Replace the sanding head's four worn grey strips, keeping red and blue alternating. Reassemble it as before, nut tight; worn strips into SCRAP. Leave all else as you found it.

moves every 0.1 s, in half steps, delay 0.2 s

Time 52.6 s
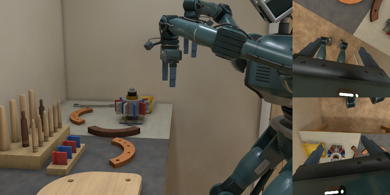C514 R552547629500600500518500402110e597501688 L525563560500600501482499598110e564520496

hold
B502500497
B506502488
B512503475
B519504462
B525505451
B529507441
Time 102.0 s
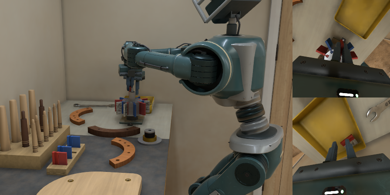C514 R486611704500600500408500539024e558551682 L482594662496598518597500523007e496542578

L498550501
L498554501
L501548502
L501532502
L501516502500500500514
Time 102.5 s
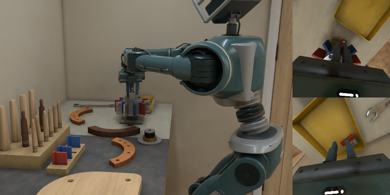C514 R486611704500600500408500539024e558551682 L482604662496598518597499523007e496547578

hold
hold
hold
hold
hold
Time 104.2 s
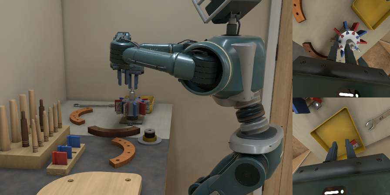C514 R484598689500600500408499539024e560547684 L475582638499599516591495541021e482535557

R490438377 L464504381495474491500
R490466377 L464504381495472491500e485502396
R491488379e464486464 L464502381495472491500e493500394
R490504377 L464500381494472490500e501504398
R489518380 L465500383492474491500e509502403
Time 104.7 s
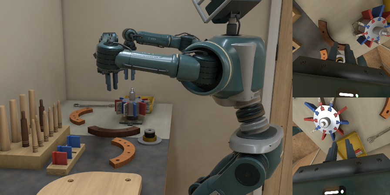C514 R482582657500600501408500539024e554539679 L465582606503599512577490563021e474535529

R491548390499500498500 L465500383493474493500
R495572407 L465500383493474493500
R496564439 L465500383493472493500
R497540472 L465500383491472494500
R498518492 L465500383492474495500
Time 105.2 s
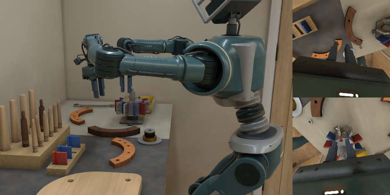C514 R480593628501600500408501539024e544542668 L456582575508599508558489580021e476536503

L465500383492474495500
L465502383491474494500e533498440
L466504384491474494500
R501500502 L464520384492472495500
L465546383490472495500
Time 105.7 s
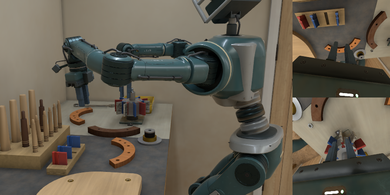C514 R480596626501600500408501539024e543544666 L446582543512599504536492593021e484538484

L465572383490474495500
L468584391491476496500
L475572414493480497500
L482550443494486499500
L490526473
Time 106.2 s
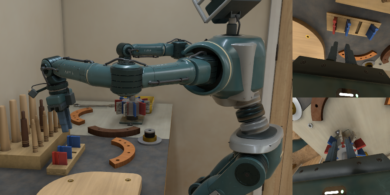C514 R480596627501600500408501539024e543544667 L438597513516599500513498599021e491542473

hold
L500500500
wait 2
R500508500 L499506503501500502500
R500518500 L499518506
R500540500 L499538506501500502500
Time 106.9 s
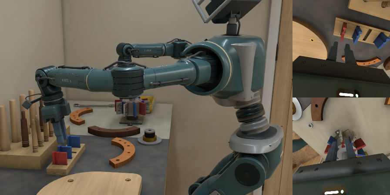C514 R480596627501600500408501539024e543544667 L436602508517599499508500600021e492544472

R500556500 L499556503
R500556500 L500562500
R498544501501500502500 L500554500e494506506
R500524500 L500532500
R500510500500500500476 L500514500500500500479
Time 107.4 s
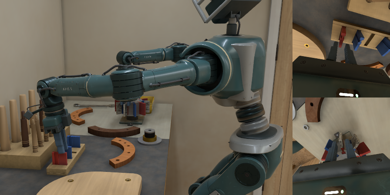C514 R480607627501600500408501539024e543550667 L436613509516599499508499600021e492547473

hold
R500500500
hold
hold
hold
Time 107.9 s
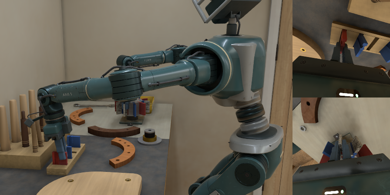C514 R480610627501600500408501539008e543551666 L436618509516599499508500600008e491547474

hold
hold
R500498500 L500498500
R500490500 L500490500
R500476500 L501476502
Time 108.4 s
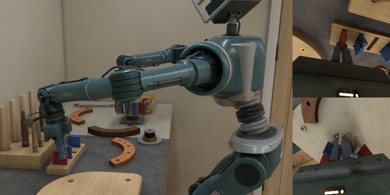C514 R480610627501600500408501539007e543551666 L436618509516599499508500600007e491547474

R500448500 L504448510501504502500
R500420500 L507422524503512501500
R502402499 L519404554503524501500
R500400500 L531404584502538503500
R500402507501498502500 L538420604502548503500
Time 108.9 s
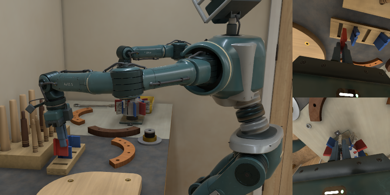C514 R480597627501600500408500539007e543546667 L437605512515599499514499599007e492545472

R501410521502496503500 L542446610502550503500e472478538
R497438553505492509500 L541474613502550503500
R495466588510488513500 L541490613502552503500
R495488614512486516500 L541500613501552502500
R496504623513484518500 L541500613502552503500
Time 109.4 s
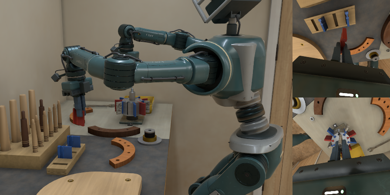C514 R479575634496600503406495535007e545534668 L447589540509599495555499583007e486540480

R493528626516482518500 L541500613501552502500e466492578
R493554626518482517500 L541500613501552502500e467490588
R493580626518484517500 L540500614498550501500e472492595
R495596625518484517500 L541502613498550501500e477494601
R495600618517484516500 L541502613498552501500e485490605
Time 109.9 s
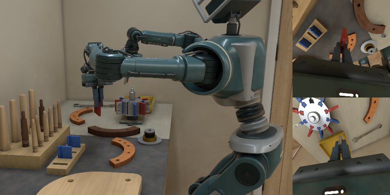C514 R478582667479597515405476518007e558536683 L458589570504600492588500548007e477538500

R495600606516486514500 L540500611498552501500
R497598575512490512500 L540498611498552501500
R497592542507494507500 L541498613497550499500
R498570515 L541500613496550500500
R498544504 L539500610496550500500e530492618
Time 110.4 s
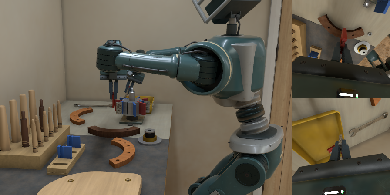C514 R477609693465591523407464503007e570550691 L470589601499599488600501502007e474537529

R500520500 L535502596496546500500
L529506578497536499500
L518512548499522498500
R499500498 L506514522500510500500
hold
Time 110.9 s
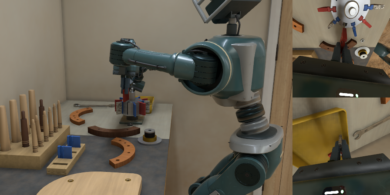C514 R477617694464590524407463502007e570554690 L479590626494599485593500463007e481536557

hold
L499500498
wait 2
L497504499
L496508498
L496512498
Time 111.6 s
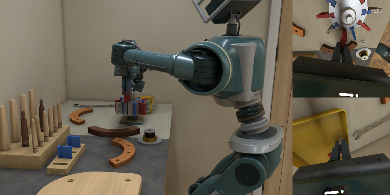C514 R477617694464590523407463502007e570555690 L479592627494599486592500461007e483537560

L499514498
L500510500
hold
hold
L500500500
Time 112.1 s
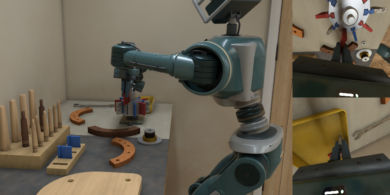C514 R477617694464590523407463502007e570555690 L479594627494599486592500461007e482539559

R500500500500500500517 L500502500
L500508500
L500516500
L500534500
L500550500
L500554500
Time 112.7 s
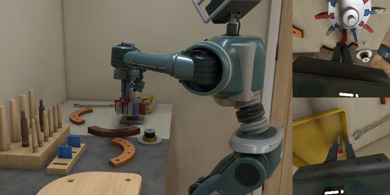C514 R477617694464590523407463502024e570555690 L479596627494599486592500461007e482540560

L500548500
L500532500
L500516500500498500514
hold
hold
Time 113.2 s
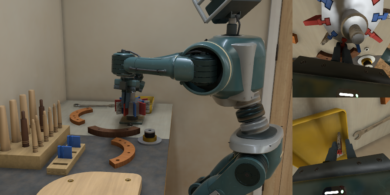C514 R477617694464590523407463502024e570555690 L479608627494599485592500461007e483546560

hold
hold
hold
hold
hold
hold
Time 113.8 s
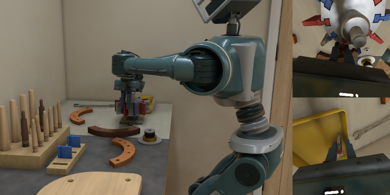C514 R477617694464590523407463502024e570555690 L479609627494599485593500462019e483547560

hold
R502496499 L500496500
R509480495 L500480500e499482503
R516460488500502500500 L499462498
R512450474494508499500 L496446493502496499500
R503446456489516497500 L489444479503486501500
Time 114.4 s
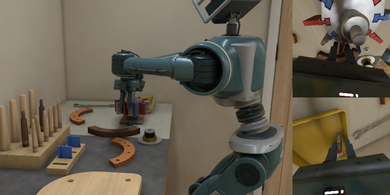C514 R477615693464590523407463502024e571554691 L479607627494599485593500462021e482545560

R493430424481530493500 L473462448505466504500
R485414396475544490500 L460486419506446506500
R482416379471554487500 L449500402509436506500e467492396
R485430376473556486500 L447502394509430506500
R485458376474558485500 L447500391508428505500
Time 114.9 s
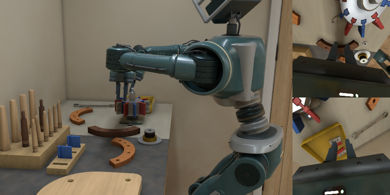C514 R477598678473594518409469526024e565546688 L474597617495599487599503484021e477540549

R483484377476558484500 L447500391509428504500
R483502381480556482500 L446502393509428504500
R487512391482552483500 L446502393507428503500e509498396
R490532419487538487500 L447500394507428503500
R493550455493522493500 L447498394508428502500
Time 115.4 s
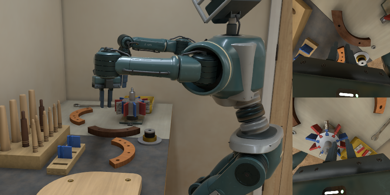C514 R473588646493600505433491574024e546542671 L459597588496600493587506548021e473541518

R496538482498510497500 L446498393507428500500
L447502394507430500500
R500502500 L450502399506434501500
L455504412504442500500e526498447
L472522442503460498500
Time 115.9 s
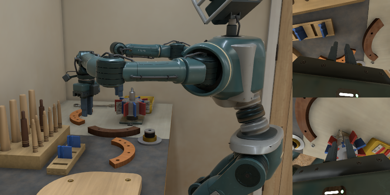C514 R471596633501600500449500586024e540547662 L445597560498600499539502592021e479542493

L486538469502480499500
L495532489500494500500
hold
hold
hold
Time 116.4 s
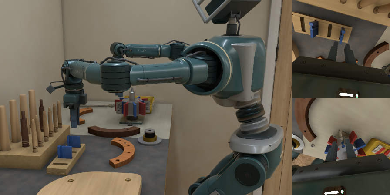C514 R471596634501600500448500586024e540546662 L438603546499600501508499600021e483543485

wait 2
R498506501 L502506503
R499518503 L502518503
R500540500 L502538503
R500556500 L501556502
R500556500 L500562500
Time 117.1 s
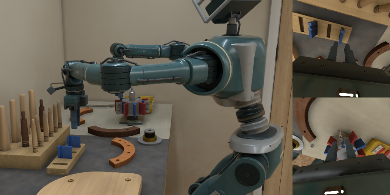C514 R471598634501600500448500586024e540547662 L438604547499600501509499600021e483544485

R498544501 L499556498
R500526500 L500534500
R500510500500500500476 L500516500500500500479
hold
R500500500
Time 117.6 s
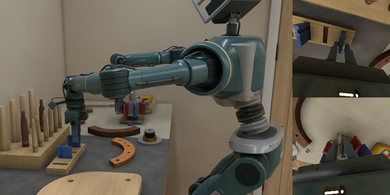C514 R471610634501600500448500586024e541553662 L438618547499600501508499600021e482548486

hold
hold
hold
hold
hold
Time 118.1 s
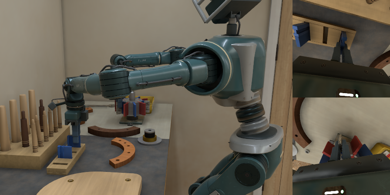C514 R471610634501600500448500586007e541553662 L438618547499600501508499600007e482549487

R500498500 L500498500
R500490500 L500490500
R500476500 L501476502500502500500
R500448500 L501448506500506500500
R500420500 L506422517500514500500
R500402500 L517406546498536501500
R500398500 L528408577498562501500e479462546
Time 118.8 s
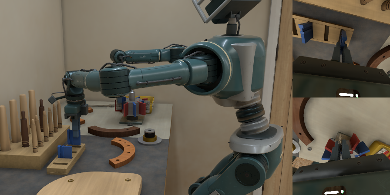C514 R471602634501600500448500586007e541550662 L439610548499600501512499599007e483547486

R505402511501500502500 L536430600500582500500
R510410527504500502500 L540456611500590500500
R517436562509502504500 L542482615499592498500
R524466593513502506500 L542494615500594500500
R531488615517502508500 L542500615500594500500e482496593
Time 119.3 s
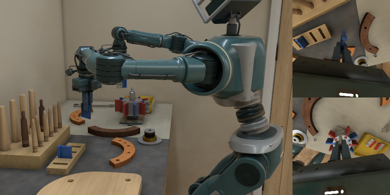C514 R473577638499600502448498586007e541537663 L447592571499600501570500572007e477540498

R534500620518502510500 L542500615500594500500e488494599
R534520620518504510500 L542500615500592500500e495496599
R533544623520504509500 L542502615500594500500e503500604
R532572621520504509500 L541500616501594502500e510500609
R532592621518502510500 L541500613501594502500e518504606
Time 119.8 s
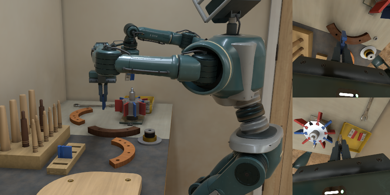C514 R481577668491598518452480585007e555535680 L459592601500600501600500494007e473539524

R532600621519502512500 L540500611502592499500e527500605
R532600617518502510500 L539500605502586499500
R528598595514502508500 L529500581501566502500
R520590570511502507500 L520500551501544502500
R510570536 L507500524502522499500
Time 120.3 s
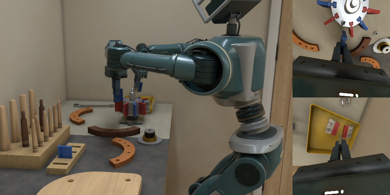C514 R490602700483593534456462582007e572546692 L470592630501600501564500423007e479539553

R503544512
R501520502
hold
hold
L500500500
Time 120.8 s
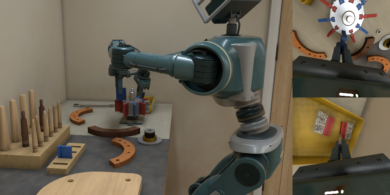C514 R492615707481591537458458580007e576553693 L471592635501600501552501415007e483540560

L500502500
L499504498501502502500
L498508497
L498512497
L500514500
L500510500
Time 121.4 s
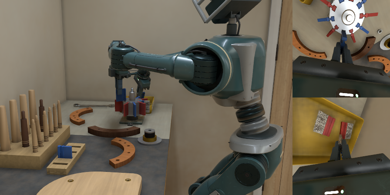C514 R492615707481591537458458580007e576553693 L471593634500600502552501414007e482540559

L500504500
hold
hold
R500500500500500500517 L500508500
L500518500
L500536500
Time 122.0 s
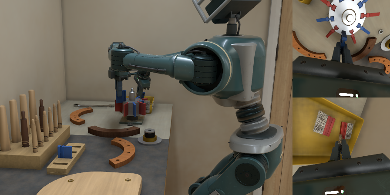C514 R492615707481591537458458580007e576553693 L471595635501600502552501414007e482541559

L500548500
L500554500
R500496500 L500548500
R505478492 L500532500
R507458481 L500516500500502500514
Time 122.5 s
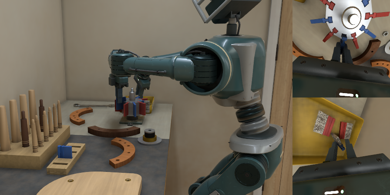C514 R492615707481591537458458580024e576553693 L471604635501600502552501414007e482547559

R511440468498504501500
R513430452493510500500 L502500499500500500500
R514432423483518499500
R517444393476526499500 L500496500
R521470377475530497500e478486490 L498480501e499482503
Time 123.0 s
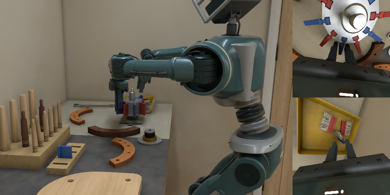C514 R494603700482592536460460583024e578548695 L471609635500600502551501414021e482549560

R523490373474532495500 L499460498
R523502373474532495500 L496446490500502500500
R522504371472532493500 L493444476500504500500
R521504374474532492500 L483464445500508500500
R521502381476532491500 L474488412500514500500
